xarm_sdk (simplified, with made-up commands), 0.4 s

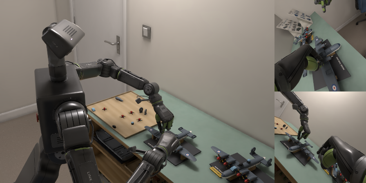R 440 -135 159, 45 47 -76, 55 53 65, 0, tips 21 44 80, 18 48 124, 6 44 74, -10 40 66, -22 38 59. L 504 85 84, 1 -3 -100, -36 93 -3, 0, tips 14 -39 124, 17 -52 126, 6 -44 74, -10 -40 66, -21 -39 60. Base. Camera -28 -1123 969, 28 85 -45, 95 -31 1
right.set_servo_cartesian([440.0, -135.4, 158.6, 139.6, -0.8, 135.0])
right.set_gripper_position(0)
right.move_thumb(20.8, 44.2, 80.4)
right.move_index(17.7, 47.5, 124.5)
right.move_middle(5.9, 43.8, 74.3)
right.move_ring(-9.7, 40.0, 66.4)
right.move_little(-22.4, 38.4, 59.3)
left.set_servo_cartesian([503.6, 84.9, 83.9, -178.1, -0.4, -158.7])
left.set_gripper_position(0)
left.move_thumb(14.3, -38.7, 124.4)
left.move_index(17.1, -51.5, 125.7)
left.move_middle(6.3, -43.7, 74.2)
left.move_ring(-10.0, -40.4, 66.3)
left.move_little(-21.0, -39.4, 59.6)
base.move(0.0, 0.0, 0.0)

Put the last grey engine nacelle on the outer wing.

right.set_servo_cartesian([440.1, -135.3, 158.5, 139.6, -0.9, 135.0])
right.move_thumb(20.7, 44.3, 80.5)
right.move_index(17.1, 47.4, 124.6)
right.move_middle(6.1, 43.9, 75.1)
right.move_ring(-9.7, 40.0, 66.3)
right.move_little(-22.4, 38.4, 59.2)
left.set_servo_cartesian([503.5, 85.4, 85.9, -178.1, -0.4, -158.7])
left.move_thumb(17.4, -60.4, 114.0)
left.move_index(21.6, -28.8, 114.2)
left.move_middle(6.3, -43.7, 71.1)
left.move_ring(-10.0, -40.4, 63.8)
left.move_little(-21.1, -39.4, 57.5)
base.move(0.0, -0.1, 0.0)
